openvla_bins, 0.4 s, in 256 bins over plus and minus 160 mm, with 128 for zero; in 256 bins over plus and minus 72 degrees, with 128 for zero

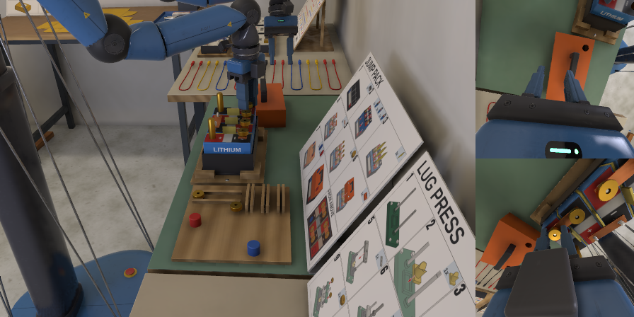R 26 -144 1133, 4 86 51, -64 42 -65, 25. L 127 -286 1280, 3 99 11, -100 2 4, 40. Base. Camera 570, -4 -86 -51

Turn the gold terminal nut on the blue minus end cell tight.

128 128 128 131 190 165 35 128 128 128 128 128 128 110 128 128 128
